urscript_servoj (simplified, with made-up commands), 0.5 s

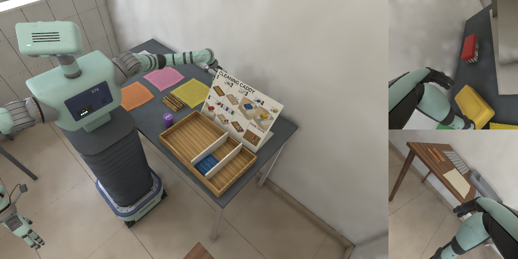R joints -41 94 33 126 81 -53 53, 364 -425 1003, 0 0 -100, 100 0 0, 81, tips 13 -10 103, 18 89 104, 3 90 105. L joints -26 50 52 80 78 -73 17, 185 759 907, 0 0 -100, -73 -68 0, 71, tips 12 0 105, 18 -83 105, 3 -84 104. Torso joints 288. Base. Camera 908 -165 1858, -45 43 -78, 69 72 0
right: servoj([-0.7110, 1.6369, 0.5681, 2.2010, 1.4150, -0.9224, 0.9180])
right: rq_move(0)
right: set_thumb([0.013, -0.010, 0.103])
right: set_index([0.018, 0.089, 0.104])
right: set_middle([0.003, 0.090, 0.105])
left: servoj([-0.4522, 0.8797, 0.9027, 1.4004, 1.3604, -1.2710, 0.2945])
left: rq_move(31)
left: set_thumb([0.012, 0.000, 0.105])
left: set_index([0.018, -0.083, 0.105])
left: set_middle([0.003, -0.084, 0.104])
set_torso([0.288])
set_base([0.000, 0.000, 0.0000])

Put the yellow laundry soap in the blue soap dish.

left: servoj([-0.3766, 0.8823, 0.8564, 1.2865, 1.2811, -1.1975, 0.2654])
left: rq_move(0)
left: set_thumb([0.013, 0.022, 0.097])
left: set_index([0.018, -0.099, 0.098])
left: set_middle([0.003, -0.101, 0.098])
set_base([0.000, 0.000, -0.0005])
